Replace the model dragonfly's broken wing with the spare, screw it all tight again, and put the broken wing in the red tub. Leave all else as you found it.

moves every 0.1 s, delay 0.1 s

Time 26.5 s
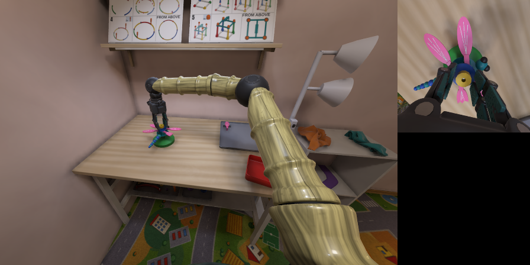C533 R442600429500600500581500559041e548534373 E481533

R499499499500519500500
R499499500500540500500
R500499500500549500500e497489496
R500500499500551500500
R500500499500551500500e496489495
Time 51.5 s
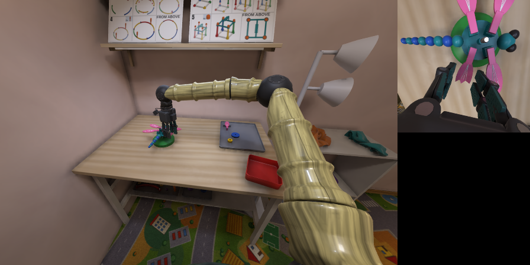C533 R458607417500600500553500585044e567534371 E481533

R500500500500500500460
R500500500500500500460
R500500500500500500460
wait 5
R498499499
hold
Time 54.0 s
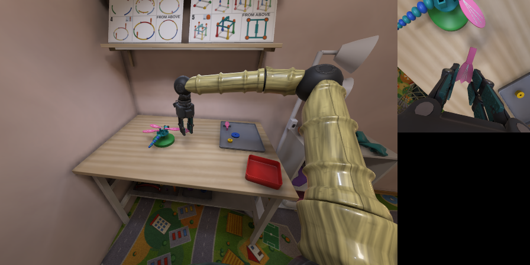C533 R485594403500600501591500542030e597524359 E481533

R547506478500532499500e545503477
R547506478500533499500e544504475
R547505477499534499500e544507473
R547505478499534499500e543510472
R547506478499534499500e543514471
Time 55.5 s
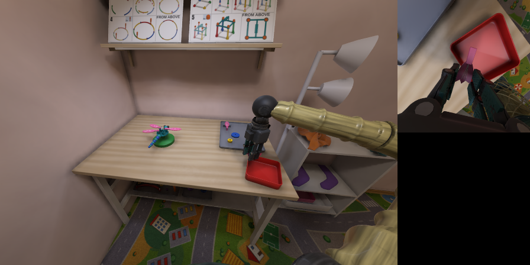C533 R563605366499600501527501404030e666566306 E481533

R519508491499507498500
R509505496
hold
hold
hold
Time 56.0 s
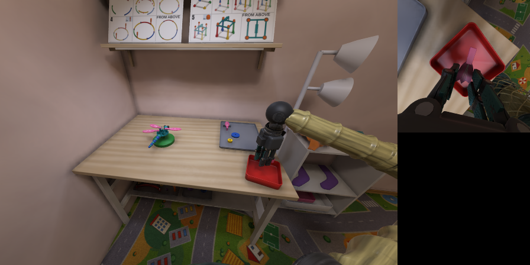C533 R573608361500600500515500401030e670580298 E481533

R502509498
R503519496
R503526496
R500528498
R499522500
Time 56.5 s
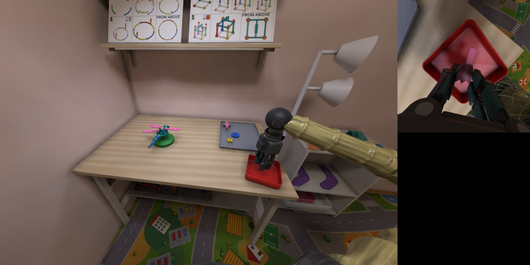C533 R574615360500600500515500401030e671585295 E481533

R499514500
R500506499
hold
hold
hold
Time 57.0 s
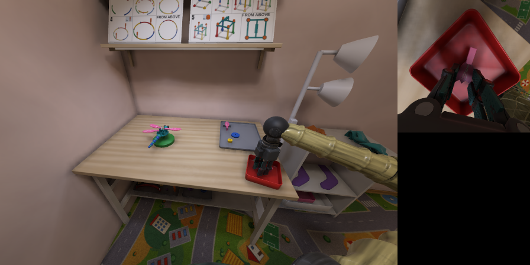C533 R574622360500600500515500401030e671587294 E481533

R500500500500500500516
hold
hold
hold
R499497500
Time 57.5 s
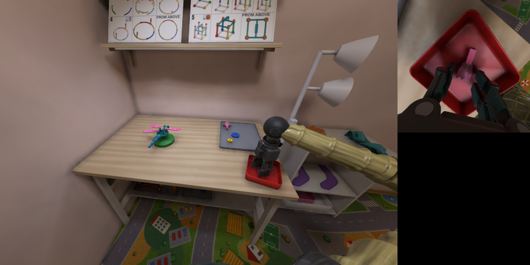C533 R574622360500600500515500401046e671587293 E481533

R499489500
R499480501
R497477511500502500500
R495479524500505500500
R493486538500511500500
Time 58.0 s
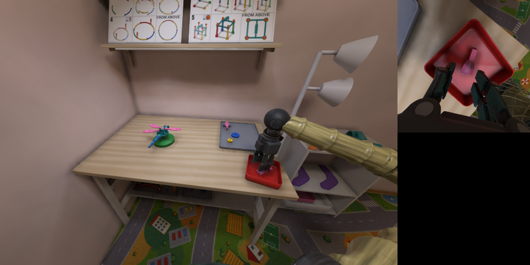C533 R573614364500600500513500401046e670583296 E481533

R491494548500517500500
R490498552500521500500
R490499553501524500500
R491500552501526500500
R491500552501528500500
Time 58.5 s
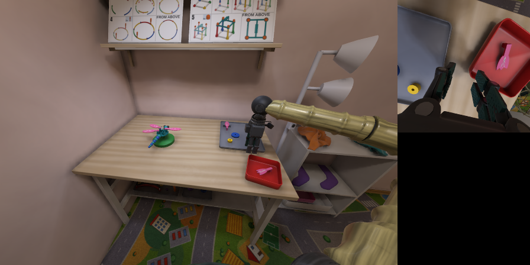C533 R569611390500600499476499403046e662559312 E481533

R490500553501530500500
R489500553501531500500e470473531
R489500552501532500500e468478531
R491500553502532500500e467481530
R491500553502532499500e466483529
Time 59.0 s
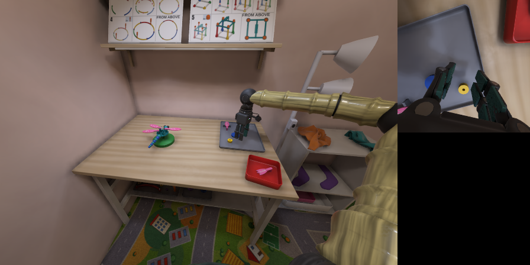C533 R564612420500600499427499432046e645541329 E481533

R491499552501531499500e463485530
R490500552501530500500e461488530
R490500553502529500500e460491529
R491500552502527499500e459496529
R491500552501524500500e457501530
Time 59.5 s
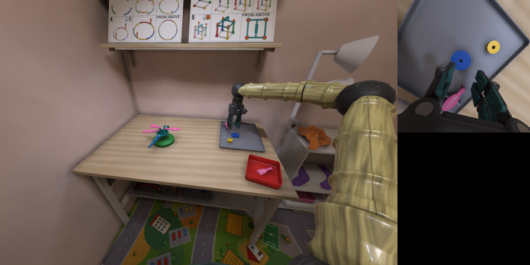C533 R559611449500600499402500483046e623534347 E481533

R491501551501521500500e456505529
R491503548501518500500e457509527
R493505536502512500500
R496506523502507499500
R499503510
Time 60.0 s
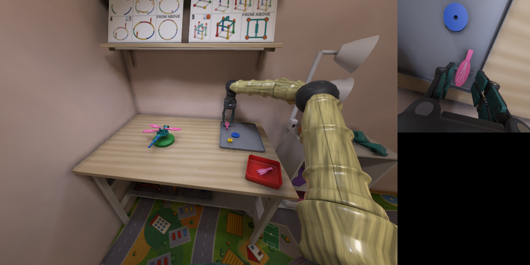C533 R555613473499600499401500515046e600537362 E481533

R498501503
hold
hold
R502499499
hold
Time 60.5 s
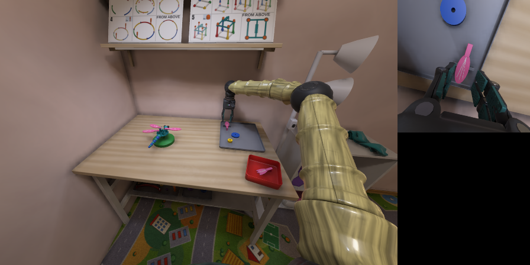C533 R555614475500600500401500516046e597537364 E481533

R501504498500501500492
R502512496
R503516495500501500500
R502514497
R500509499
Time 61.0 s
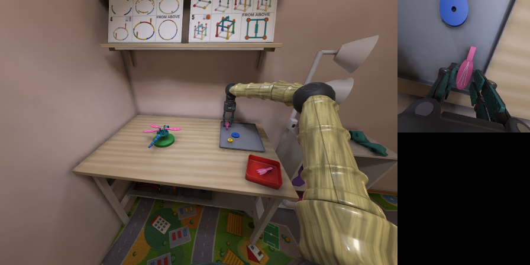C533 R556619473500600500402500518038e599538363 E481533

R499504499
hold
hold
R500499500500500500462
hold
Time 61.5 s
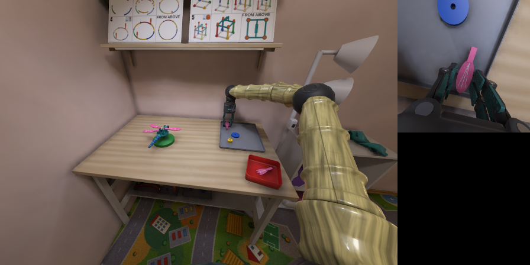C533 R556621473500600500402500518038e600539363 E481533

hold
R500502499
hold
hold
hold
hold
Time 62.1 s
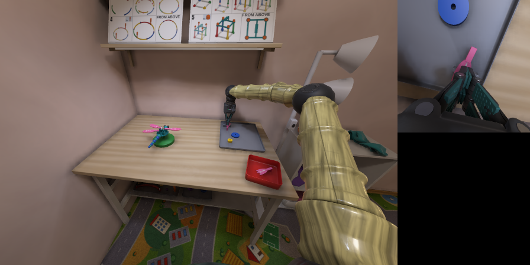C533 R556621473500600500402500518000e600539363 E481533

R499498500500500500540
R500497500500501500540
R501497499500504500540e503501499
R504498498500507500527e504501499
R505499498500508500500e503499499
R503498499500508500500e502499499
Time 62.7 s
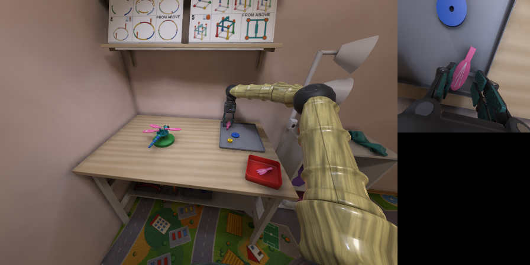C533 R557620473500600500403500523046e600539363 E481533

R502498499500505500500
hold
hold
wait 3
R499499500
hold
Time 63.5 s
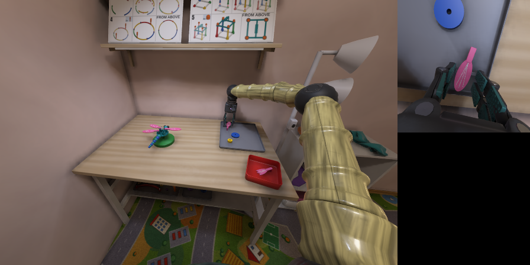C533 R558620473500600500405500531046e601539363 E481533

hold
hold
R501501499500503500500
R502503499500505500500
R501504499500504500500
R500503499
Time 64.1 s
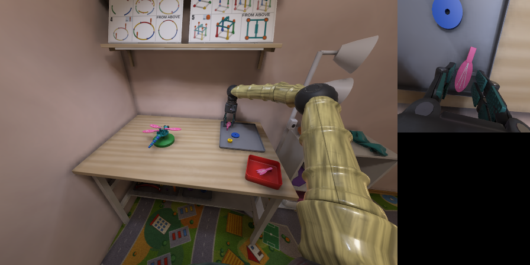C533 R559621473500600500406500534046e601539363 E481533

hold
hold
R499500500500500500460
R499500500500500500460
R499500500500500499460
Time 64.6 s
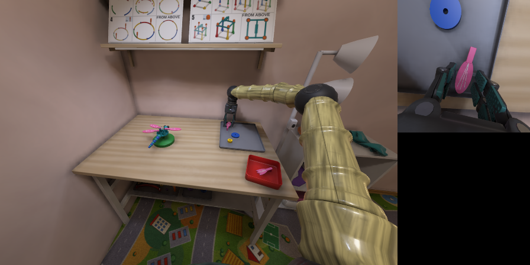C533 R559621472499600500407499536038e601539363 E481533

R500500499500500499469
hold
hold
hold
hold
R499491500500499500500
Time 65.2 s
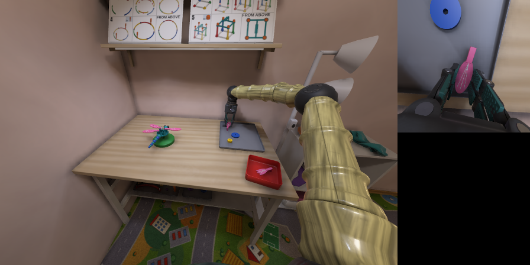C533 R559621472500600500407500536030e601539363 E481533

R497481498500496500500
R489469494500486500500
R480463489500474500500e501487494
R470468483500464500500e501489495
R463477478500458500500e500491496
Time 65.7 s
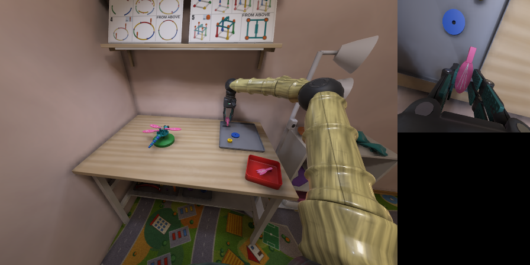C533 R553608469500600500400500507030e601534361 E481533

R459486476500454500500e499494498
R459490477499452500500e497496499
R461492478499452501500e496498501
R463493479499452501500e496500502
R465493480500452500500e495500502
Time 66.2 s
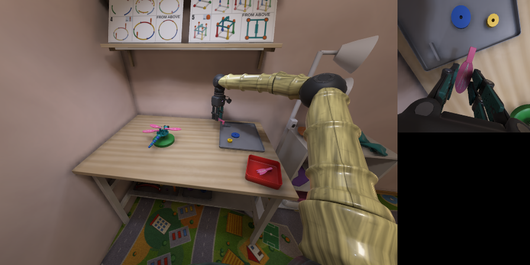C533 R531601457500600500432500426030e600531360 E481533

R465493480500452500500e493501503
R465493480499451501500e493501503
R467494481499451501500e492501504
R468494481500452501500e491501505
R467494481500452500500e490502505
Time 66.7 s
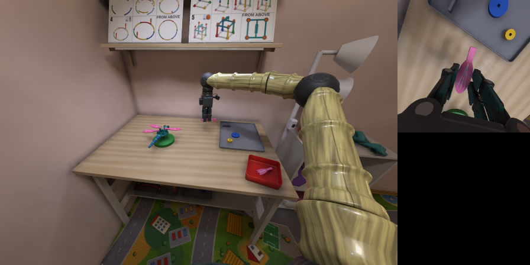C533 R512597447500600500519500402030e597531361 E481533

R466493481500452500500e488503506
R466494481499452501500e488502505
R467494481499451501500e487503506
R466494480500451500500e485502506
R464494480500452500500e483502506
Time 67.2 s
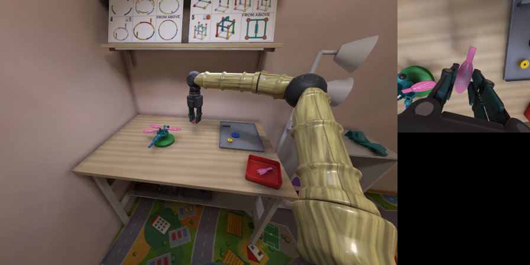C533 R493594436500600500591500458030e590532365 E481533

R463492479500452501500e482502507
R462493478499451501500e480502507
R460494477499452500500e477502507
R457494476500454500500e474502507
R457496475500457501500e472502507
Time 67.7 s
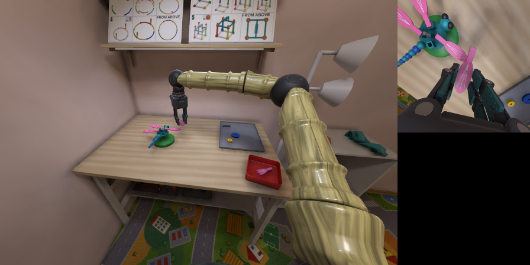C533 R471591424500600500588500547030e579533368 E481533

R465507479500464501500e478507507
R475519486500472501500
R488521494499484501500
R496516497499494500500
R499507499
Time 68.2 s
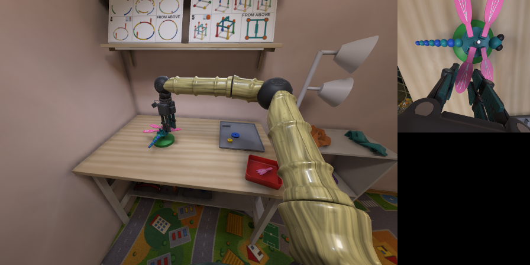C533 R457597417500600500553500585030e569536372 E481533

hold
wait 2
R501500500
hold
R502500500
hold
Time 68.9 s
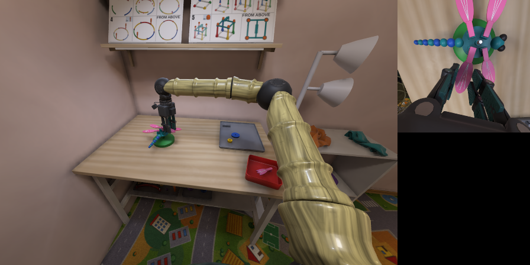C533 R457598417500600500553500585030e569537372 E481533

hold
hold
R499502499
R499504499
R499505500
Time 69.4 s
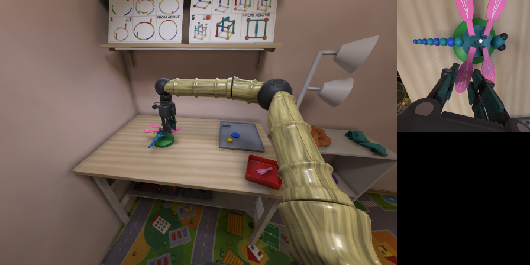C533 R458599417500600500553500585030e569537372 E481533

R499504500
R499503500
R500503499
R500506499
R500508500e502507502
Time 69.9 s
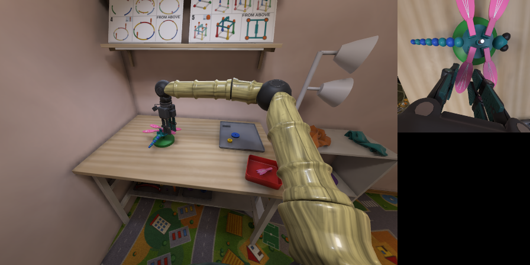C533 R458601417500600500553500585030e569538372 E481533

R500510500
R500509500
hold
R499501500
hold
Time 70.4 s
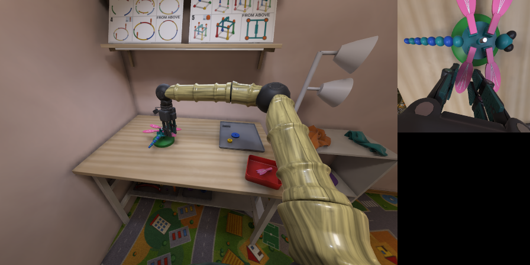C533 R458605417500600500553500585030e569541373 E481533

hold
R499500500501500500512
hold
R500500499500500500500
hold
R500494500
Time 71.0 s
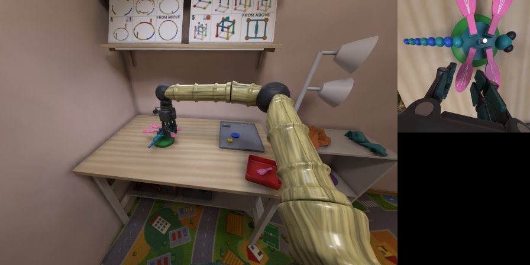C533 R458605417500600500553500585043e569540373 E481533

R500484500
R507478501500502500535
R519478504500506500500e516494495
R532487508500509500500e526498494
R542498511500512500500e534502493
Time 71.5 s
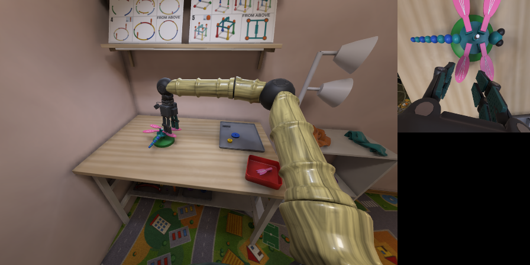C533 R462597418500600500556500583059e573537372 E481533

R546505511500513500500e537504492
R548508512500514500500e537505491
R549508512500516500500e537506490
R550508512500517500500e538507488
R550508511499517499500e535507488
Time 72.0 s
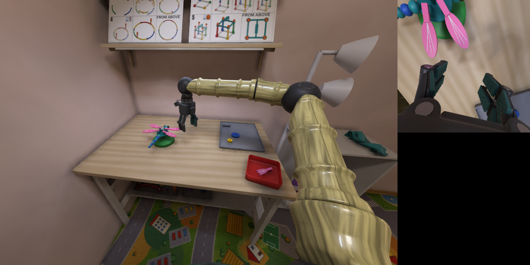C533 R487599424499600501576500565078e593539366 E481533

R549507512499518499500e533507487
R548507512500518499500e532506486
R549508512500518499500e531507486
R549507512500518500500e531508485
R549508512500518500500e529508485
